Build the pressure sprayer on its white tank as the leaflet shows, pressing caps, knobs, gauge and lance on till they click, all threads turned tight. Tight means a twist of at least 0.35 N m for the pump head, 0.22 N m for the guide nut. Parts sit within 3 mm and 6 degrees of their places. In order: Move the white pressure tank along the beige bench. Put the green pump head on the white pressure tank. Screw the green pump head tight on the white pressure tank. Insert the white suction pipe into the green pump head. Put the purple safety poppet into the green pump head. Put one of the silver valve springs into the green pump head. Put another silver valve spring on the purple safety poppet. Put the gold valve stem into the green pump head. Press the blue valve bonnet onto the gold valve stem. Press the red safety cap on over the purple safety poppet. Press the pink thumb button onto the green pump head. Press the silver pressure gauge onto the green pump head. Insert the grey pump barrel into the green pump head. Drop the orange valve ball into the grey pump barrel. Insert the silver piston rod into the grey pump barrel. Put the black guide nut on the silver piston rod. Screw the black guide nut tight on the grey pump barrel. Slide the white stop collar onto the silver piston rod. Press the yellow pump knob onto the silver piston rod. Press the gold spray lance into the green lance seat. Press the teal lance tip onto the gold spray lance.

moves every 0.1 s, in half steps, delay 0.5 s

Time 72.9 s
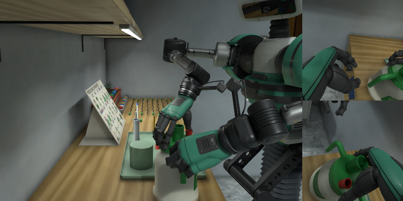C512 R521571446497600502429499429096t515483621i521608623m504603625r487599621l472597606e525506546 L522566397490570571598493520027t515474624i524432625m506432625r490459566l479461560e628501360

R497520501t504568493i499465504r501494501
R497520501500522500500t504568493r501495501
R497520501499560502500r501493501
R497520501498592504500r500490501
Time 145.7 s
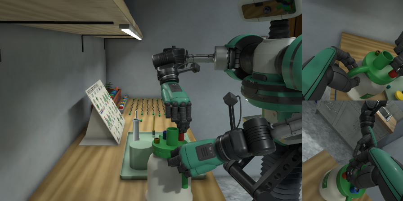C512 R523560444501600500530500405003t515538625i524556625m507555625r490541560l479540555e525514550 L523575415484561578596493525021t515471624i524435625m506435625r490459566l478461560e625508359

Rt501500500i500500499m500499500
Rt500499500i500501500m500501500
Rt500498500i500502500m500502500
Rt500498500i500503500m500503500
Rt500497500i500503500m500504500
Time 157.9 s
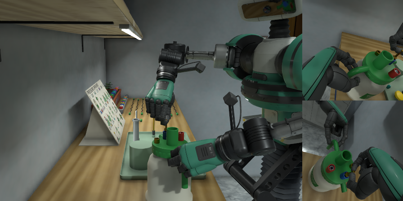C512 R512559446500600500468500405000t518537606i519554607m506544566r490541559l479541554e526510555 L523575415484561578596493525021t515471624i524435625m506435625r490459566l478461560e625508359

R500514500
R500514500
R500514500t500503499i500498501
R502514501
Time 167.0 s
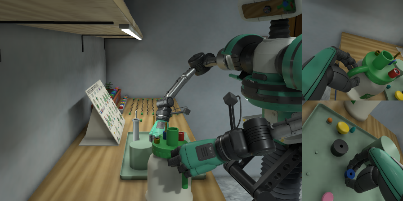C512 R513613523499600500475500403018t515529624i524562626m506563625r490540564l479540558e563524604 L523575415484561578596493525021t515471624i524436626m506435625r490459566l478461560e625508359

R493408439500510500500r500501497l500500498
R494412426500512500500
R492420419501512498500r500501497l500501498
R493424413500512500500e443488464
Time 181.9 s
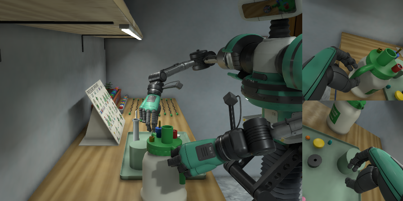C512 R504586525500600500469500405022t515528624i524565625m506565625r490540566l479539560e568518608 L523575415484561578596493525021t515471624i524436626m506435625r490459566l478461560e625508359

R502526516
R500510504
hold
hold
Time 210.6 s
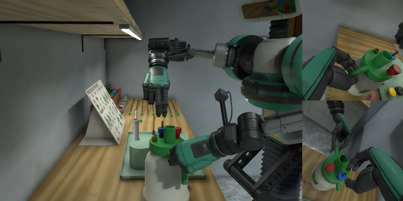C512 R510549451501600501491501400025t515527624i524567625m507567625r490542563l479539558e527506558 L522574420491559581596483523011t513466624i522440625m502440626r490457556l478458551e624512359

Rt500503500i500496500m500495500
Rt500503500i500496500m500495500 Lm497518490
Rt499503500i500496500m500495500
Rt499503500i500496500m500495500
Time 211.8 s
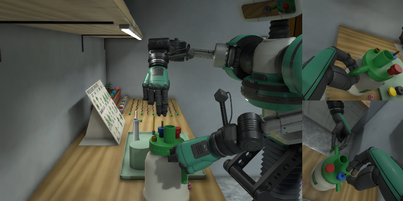C512 R509549451501600501491501400001t515537624i524554625m507552625r490540566l479539560e527506558 L522575420491559581596483523010t516466624i524440625m510441625r490457556l478458551e624512359

R503508499499500502500t503526487i496486494m498487492r500500497l500500498
R502512501t504532483i495483492m498484490l501500497
R500514500t503522490i496489495m498489494r500500497l501501497
R500516500t501512495i497493497m498494497r500500497l501501497
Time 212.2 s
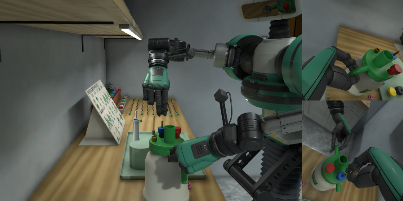C512 R509549451501600501490501400000t515540624i524551626m507551626r490540566l479539560e527506558 L522575420491559581596483523010t516466624i524440625m510441625r490457556l478458551e624512359

R500516500t501503498i499497499m498499500r500500497
R502514501t500499500i500499500m498501501r500500497l500500498
Ri500499500r500500497l500500498
R502498501t500500499r500501498l500501498
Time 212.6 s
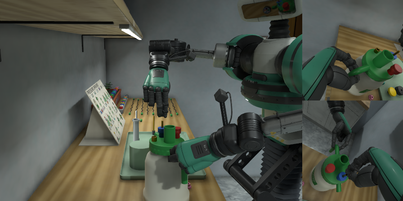C512 R510551451500600500490500400000t516545623i524549625m507548624r490540563l479539557e527507558 L522575420491559581596483523010t516466624i524440625m510441625r490457556l478458551e624512359

R500480500r500502500l500501500
R500468500t501509496i498495497m499496497r500501499l500501499
R500472500t501501500i499499500m500500499r500501498l500501498
Rm500501500r500501499l500500499
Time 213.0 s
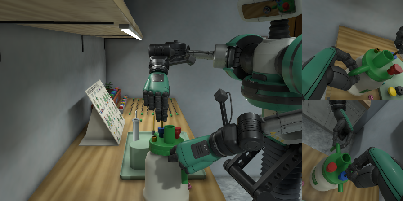C512 R510554451500600500491500400000t516543623i524551626m505549625r490540560l479540554e527508558 L522575420491559581596483523010t516466624i524440625m510441625r490457556l478459551e624512359

Rt501500500r500500501l500499501
Rr500500502l501499502
Rm500499500l501499502 Lt505468485i498514494
Rm501499500r499500501
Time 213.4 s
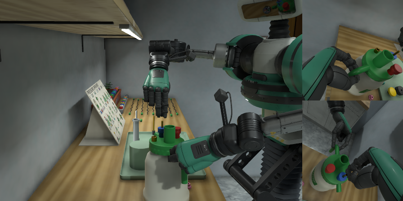C512 R510550451500600500490500400000t515543622i524549625m505548624r490542558l479541553e527507558 L522575420491559581596483523010t516466624i524440625m510441625r490457556l478459551e624512359

R502502501l500500501
R502504501 Li497513495
R500508500r500500501
R500512500
R500514500
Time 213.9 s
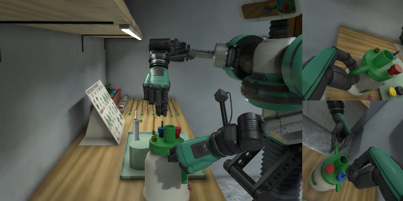C512 R510549451500600500490500400000t516541623i524550626m505549625r490542559l479540554e527507558 L522575420491559581596483523010t517466624i525440625m510441625r490457556l478459551e624512359

R502512501
R502512501
R502512501
R500512500
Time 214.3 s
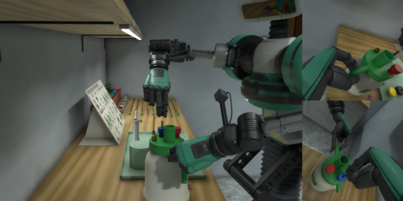C512 R510551451500600500490500400000t516541623i524550626m506549625r490542560l478540555e527507558 L522575420491559581596483523010t517466624i525440625m510441625r490457556l478459551e624512359

R500508500
hold
R502490501t500505499i500498499m500496499l500500501
R500470500r500499501
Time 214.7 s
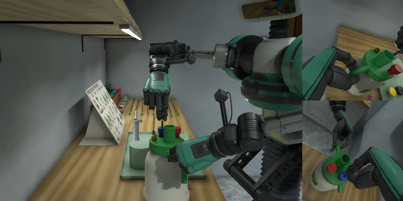C512 R510553451500600500491500400000t516541623i524550626m506549625r490542561l478540555e527509558 L522575420491559581596483523010t517466624i525440625m510441625r490457556l478458551e624512359

R500466500m500498499r500499502l501499502
R500478500t500507498m499498498
Rt500509498i499498499
Rt501510497m500497498
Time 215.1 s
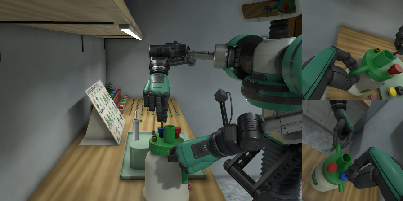C512 R510554451500600500490500400000t516542623i523548625m506549625r490542561l478540555e527509558 L522575420491559581596483523010t517466624i525440625m510441625r490457556l478458551e624512359

Rt501511497m500496498
Rt502512496i498496498
Rt501507498i499498499m500498499r500500497l500500498
R502502501498500499500t500501499i501502500m500501500e501494503
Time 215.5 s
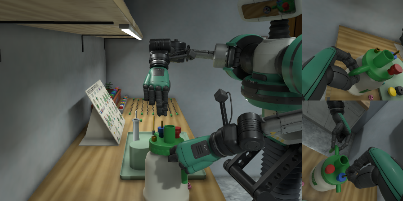C512 R510549451500600500490500400000t515542624i523548625m506548625r490541563l479539557e527507558 L522575420491559581596483523010t517466624i525440625m510441625r490457556l478459551e624512359

R502508501r500501498l500501498 Lt505468485i497512496m495519489
R499512502m499500500r500501500l500501500
R500514500 Lm497518491
R500514500 Lt508467485i498513496m502513494
R502514501
R500514500
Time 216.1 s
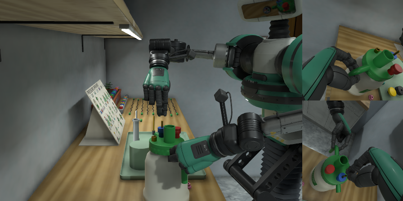C512 R510550451500600500490500400000t515541624i524548625m506550625r490541560l479539555e527507558 L522575420491559581596483523011t517466624i525440625m510441625r490457556l478458551e624512359

R499514502m500499499 Lt506468485m500516492
R500512500m500497499
R502510501t501505498i500499499m500496499
R500498500t501506498r500499501l501500501
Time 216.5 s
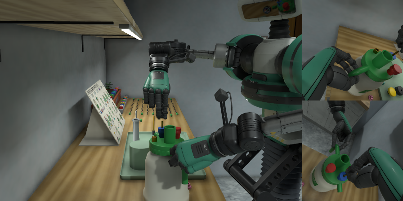C512 R510552451500600499490500400000t515541624i524548625m505550625r490542561l478540555e527508558 L522574420491558581596483523011t515466624i524440625m502440625r490457556l478458551e624512359

R500474500t501507498i500499500m500497499
R500456500t502508498
R502466501t502509497i499500499m500499498
R500486500i498498499 Lt505468485i497513495
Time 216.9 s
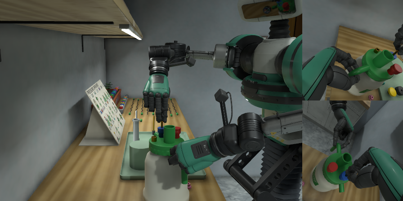C512 R510555451500600500490500400000t514541623i523546624m505547624r490542561l478540555e527509558 L522575420491559581596483523011t516466624i525440625m505440626r490457556l478459551e624512359

R500498500t502511496i498496498m500496497
Rt502511496i498494497
Rt502512496i498493497m500494497
Rt502513495
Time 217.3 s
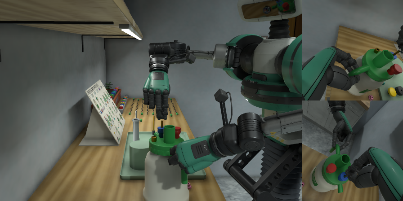C512 R510550451500600499490499400000t515543623i524548625m506547625r490541562l479540556e527507558 L522575420491559581596483523011t516466624i525440625m505440626r490457556l478458551e624512359

Rt501504498i499497499m499497499r500500497l500500498
Rt500499500i500499500m499500500
Rt500499500r500501498l500500498
Rt501499500
R500488500r500501501l501500500 Lt502483494i498507497m500508496
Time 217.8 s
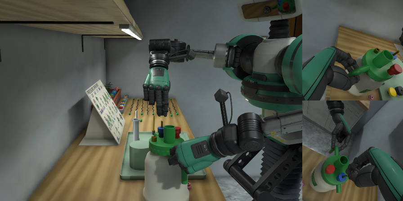C512 R510549451500600500490500400000t516545623i524550625m507549625r490541562l479540556e527507558 L522575420491559581596483523011t516466624i525440625m505440626r490457556l478458551e624512359

R500470500l500500501 Lt501500500i500501500m500501500
R500464500l500500501 Lt500501500i500499500m500499500
Lt500501500i501498500m500498500
Lt500501500i500498500m500498500
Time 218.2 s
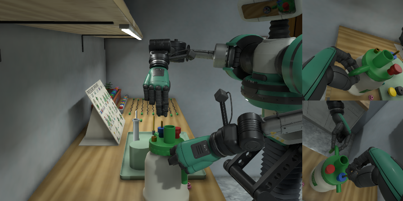C512 R510549451500600500490500400000t515543623i525550626m506550625r490541559l478540554e527507558 L522575420491559581596483523011t516466624i525440625m505440626r490457556l478459551e624512359

Lt501502500i500497500m500497500
Lt501503500i500497500m500497500
Li500498500r500501501l500501501
Rt500494501i501507502m500499499 Lt499501499i499500500m501499499r500501502l501502503
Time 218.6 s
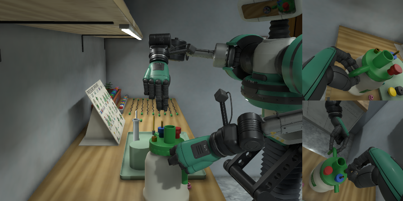C512 R510544451500600500490500400000t515543623i524550626m506549625r490542560l478540555e527505558 L522575420491559581596483523016t516469625i525438625m505438626r490457556l478459551e624512359

Rt500478504i501524504m499491485r500499501 Lm501500499r500502506l501502505
Rt500467504i497542502m499489466r500499503l500500502 Lt499500500r500501504l500500504
Rt500456499i492543497m499497458r500498503 Ll500500503
Rt500465496i492530495m501504469r500498503l500500503 Lr500500502
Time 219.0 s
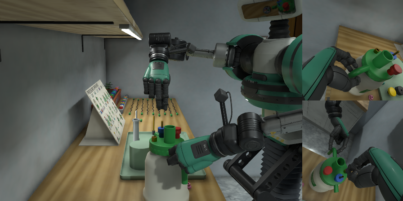C512 R510544451500600500490500400000t515543623i524550626m506549625r490542560l478540555e527505558 L522574420491559581596483523022t516472625i525435625m505435626r490458556l478459551e624512359

Ri495516495m501504488r500500502 Lt500499500l500500502
Rt500491498i497506498m501502496r500500502 Lr500500502
Rm501501497r500501502l501499502 Lr500500502l500500502
Rt499499500i498503499 Lr500500502
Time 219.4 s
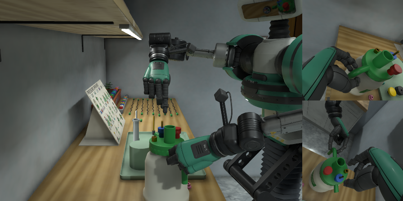C512 R510544451500600500490500400040t516509627i522590628m504538590r490540563l478540556e527505558 L522574420491559581596483523022t515472624i524435625m506435625r490459561l478460556e624512359

R502498501t499506501i499498500 Lr500500502
R516490504500500504500t499512501i499492501
R534482505500502511500t500514501i500488501e507472514
R561504503502504520500t500511501i500486501 Lr500500501
